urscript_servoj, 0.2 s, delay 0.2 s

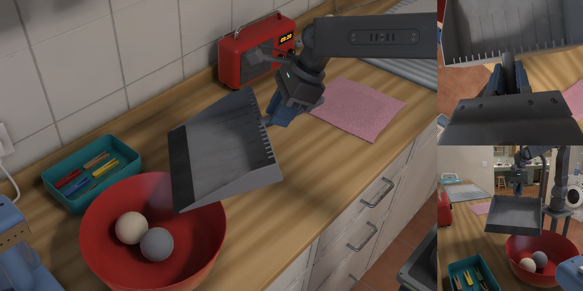R joints -11 4 103 20 56 131, 408 87 238, 25 33 -91, 79 -61 -1, 22. Camera 1 660 792, 52 -52 -68, -71 -70 -1
servoj([-0.1964, 0.0730, 1.7967, 0.3435, 0.9761, 2.2782])
rq_move(196)

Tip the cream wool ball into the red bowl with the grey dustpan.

servoj([-0.0010, 0.0146, 1.9915, 0.6426, 0.7616, 2.0087])
rq_move(254)
